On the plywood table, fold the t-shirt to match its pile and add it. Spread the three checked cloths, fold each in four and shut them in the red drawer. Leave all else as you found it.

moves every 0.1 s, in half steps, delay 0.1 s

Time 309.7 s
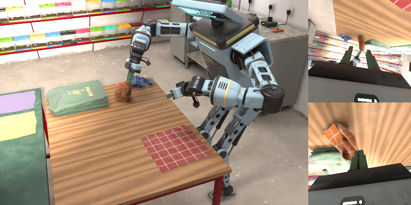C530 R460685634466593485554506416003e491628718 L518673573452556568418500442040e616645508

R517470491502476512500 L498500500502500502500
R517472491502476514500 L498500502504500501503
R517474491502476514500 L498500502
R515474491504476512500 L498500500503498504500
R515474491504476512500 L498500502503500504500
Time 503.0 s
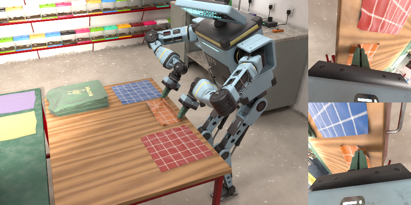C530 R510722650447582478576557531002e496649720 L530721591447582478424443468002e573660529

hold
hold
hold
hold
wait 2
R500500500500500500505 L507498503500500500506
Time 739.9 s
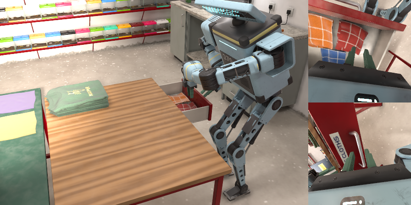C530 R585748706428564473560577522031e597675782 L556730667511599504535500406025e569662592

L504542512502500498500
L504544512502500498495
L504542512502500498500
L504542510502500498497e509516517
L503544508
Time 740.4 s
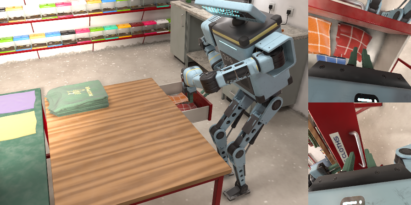C530 R585748706428564473560577522031e597675782 L557742670514599505535500406012e572669596

L503542506
L505544505
L503542506
L503540504
L502534502e516526510
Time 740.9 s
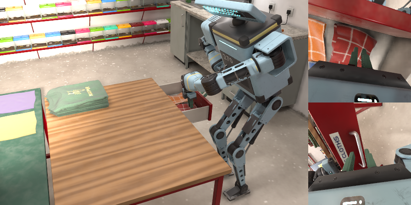C530 R585748706428564473560577522031e597675782 L558752671515599505535500406012e575673600

L500524500e515524506
L500514498500500500508e510516500
L501506494
L503502491500500500516
L503500491
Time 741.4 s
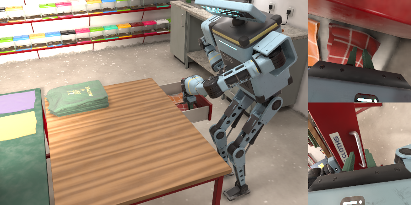C530 R585748706428564473560577522031e597675782 L559758671515599505535500406026e578678600

L503500491500500500508
L503500491
L505500491500500500508
L505500491
L503500491500500500508
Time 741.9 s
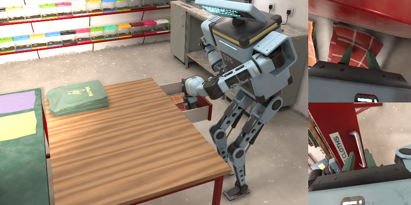C530 R585748706428564473560577522031e597675782 L560758669515599506535500406044e578679597

L503500491
L503500491500500500506
L503500491
hold
hold
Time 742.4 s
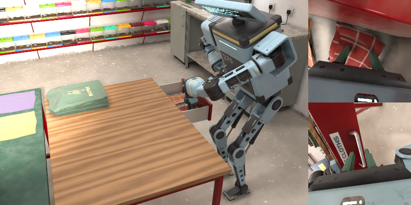C530 R585748706428564473560577522031e597675782 L560758666514599506535500406058e578679595

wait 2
L500492500
L500482500
L500470498
L498460498
L496454499
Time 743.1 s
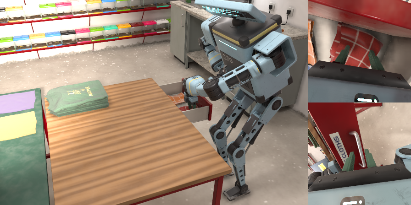C530 R585748706428564473560577522031e597675782 L560753666514599506535500406058e576676593

L496452499500500502500e486474486
L495450497e483472485
L495450495500500502500e486474486
L495452495501500504500
L495452495
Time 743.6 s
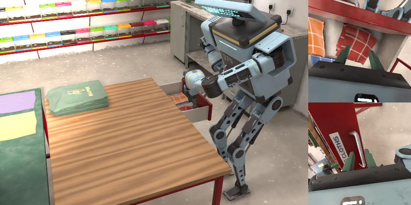C530 R585748706428564473560577522031e597675782 L559740665512599506535501406058e572669589

L495452495500500502500
L493450493500500502500
L495454493500500502500
L495458493501500504500
L497468494
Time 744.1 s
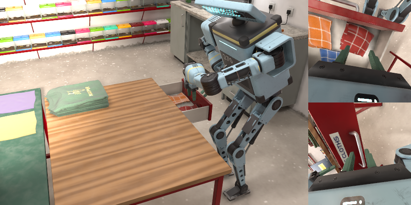C530 R585748706428564473560577522031e597675782 L558727664509599507535503406058e570664585

L497478496
L498490498
hold
L500500500
hold
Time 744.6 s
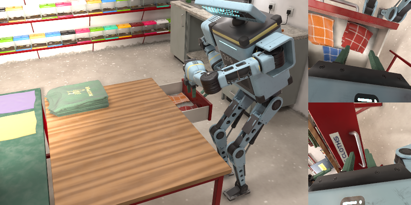C530 R585748706428564473560577522031e597675782 L557723663509599507535503406058e570662584

L500498498e498492498
L501488492
L501476484500502502504
L501460471498506502500
L502450463498506502504
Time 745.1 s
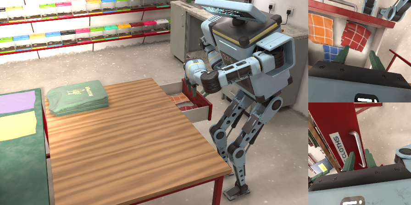C530 R585748706428564473560577522031e597675782 L557718659508600506533503406062e569659581

L502448453499506504500
L503452447499508504500
L505458442498510502500
L506464438496512503505e509468446
L505470432496512503500e512468441
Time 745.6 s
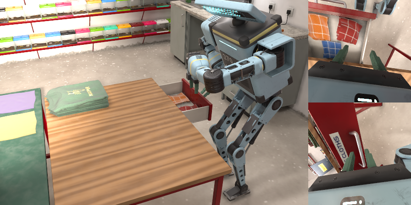C530 R585748706428564473560577522031e597675782 L558705645504600504525503403071e570651567

L504472428496512503503
L506476424496510503500
L506478424497510505500
L506482424497512505500
L508486424496512503503
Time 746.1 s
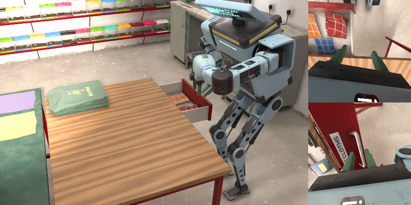C530 R585748706428564473560577522031e597675782 L559699624500600502514501401074e578645549

L510490425496510501500
L512492425498508500500
L512492427500506500500e551484441
L512492427500506500500e555480442
L514494425498506500500
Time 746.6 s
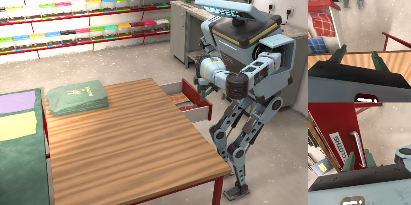C530 R585748706428564473560577522031e597675782 L562696604499600500506500400077e591641532

L516496424500506498503
L515498431500506498500
L513498435500506500500
L510498450
L506498464500502500500
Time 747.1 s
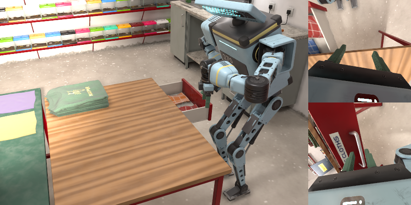C530 R585748706428564473560577522031e597675782 L566695586500600501501501400080e607640520

L503500483
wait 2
L500500500
hold
R496504499
R489510498502500498500
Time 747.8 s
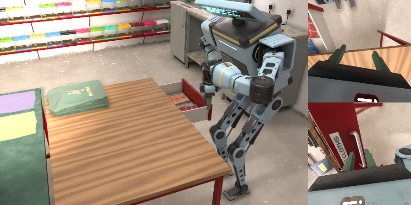C530 R585748706428564473560577522031e597675782 L566695584500600500501500400080e609640519

R483514495
R481516493502500498500
R481518493501500496500
R481518493501500496500
R481518493
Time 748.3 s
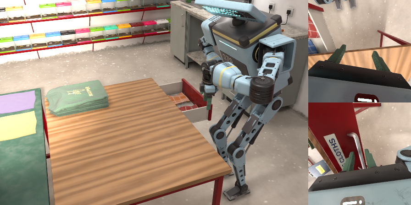C530 R580753704430567474563574523031e595677781 L566695584500600500501500400080e609640519

R481518493
R485516492
R489512496
hold
R498500500
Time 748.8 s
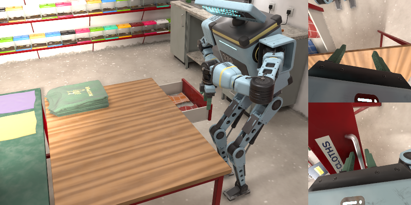C530 R576757703430567474563574523031e595679780 L566695584500600500501500400080e609640519

R500500500500500500483
hold
hold
hold
R500500500500500500486
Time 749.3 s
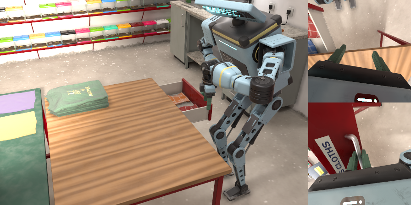C530 R576757703430567474563574523014e595679780 L566695584500600500501500400080e609640519

hold
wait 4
R493500497
R487500494
R476500490
R467500487
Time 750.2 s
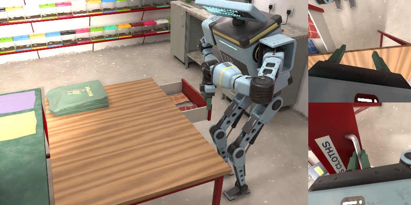C530 R574757702430567474563574524012e594679779 L567695584500600500501500400080e609640519

R461500486
R459500485
R459500485
R459500485
R459498485
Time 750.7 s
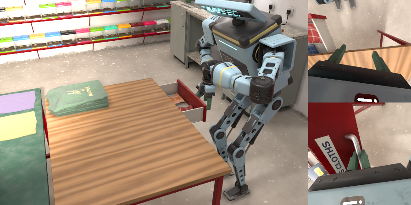C530 R565757699431567474563574524012e590680778 L566695584500600500501500400080e609640519

R459498485
R459498485
R459498485
R459498485
R459498485
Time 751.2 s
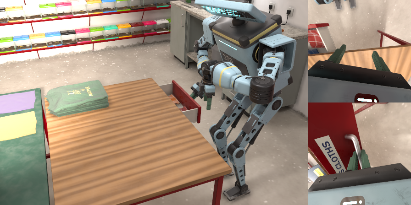C530 R555757695431567474563574524012e587682776 L566695584500600500501500400080e609640519

R459498485
R459498485
R459498485
R457498485e478504489
R459498485
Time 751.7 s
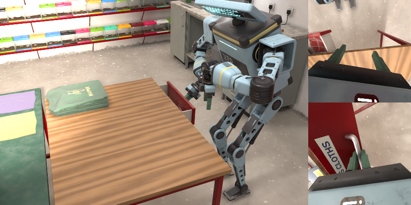C530 R546757692431567474563574524012e583683774 L566695584500600500501500400080e609640519

R459498485
R459496487
R459496487
R459496485
R457496485
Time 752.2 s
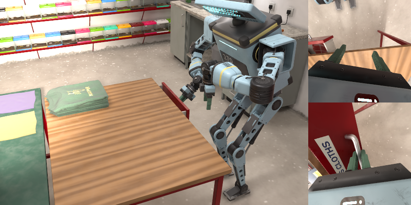C530 R536757688431568474563574524012e578685771 L566695584500600500501500400080e609640519

R457496485
R459496487
R459496487
R459496487
R459496487
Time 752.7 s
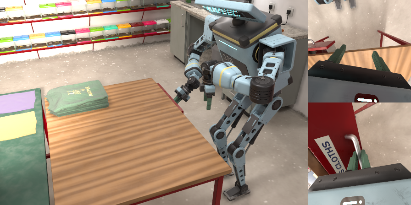C530 R526757685431568474563574524012e575687768 L566695584500600500501500400080e609640519

R462496488
R470496491
R477496494
R481496495
R481496495
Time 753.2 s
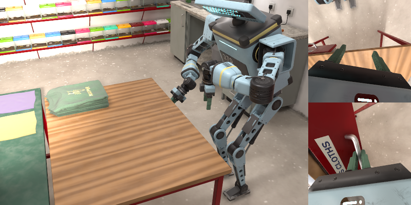C530 R520757682431567474563574524012e572688765 L566695584500600500501500400080e609640519

R481496495
R481496495
R485496496
R487496496
R488496498
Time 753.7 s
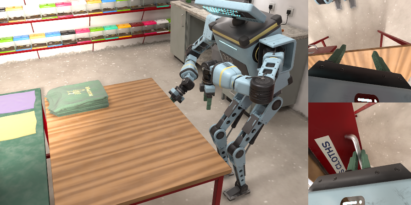C530 R518757681431567474563574524012e571688764 L566695584500600500501500400080e609640519

R488496498
hold
hold
R494496499
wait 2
R496496501498502500510
R496496501498502500516
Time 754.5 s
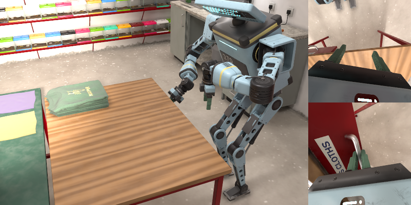C530 R517757681431567474563574524014e571688764 L566695584500600500501500400080e609640519

R498498500
hold
hold
R500498500e494496501
R504496501
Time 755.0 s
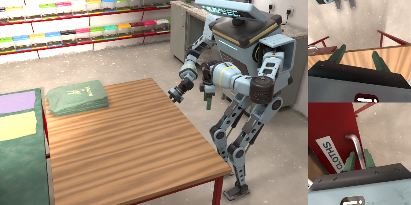C530 R516757681431567474563574523028e571688764 L566695584500600500501500400080e609640519

R507492505500500502503
R513488506
R517482505500500500500
R526474510
R535466514500500500510
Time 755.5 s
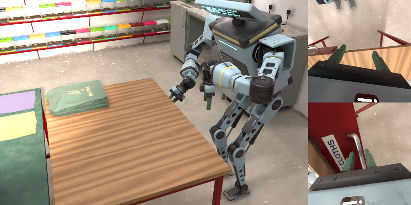C530 R521752683430567474563574523031e571686767 L566695584500600500501500400080e609640519

R541464517498498500500
R540464522496496503510
R539464528495494505500
R538464532493494505510
R538468534493494505500
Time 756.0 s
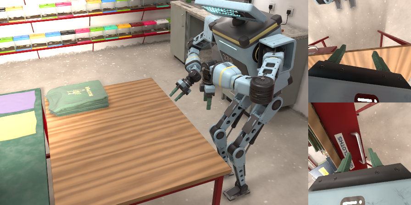C530 R531742690430564469560577522061e575676777 L566695584500600500501500400080e609640519

R538470536493496505509
R540472536493494505500
R540472534493494505507
R540476534493494505500
R538480532493494505503
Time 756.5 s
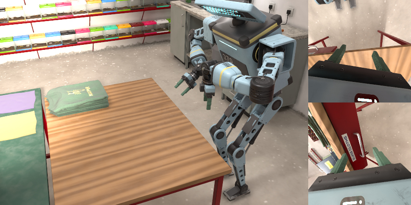C530 R542734699428558462555581520077e578661785 L566695584500600500501500400080e609640519

R529484526
R519488515496498503500
R509494507498498500500
hold
hold
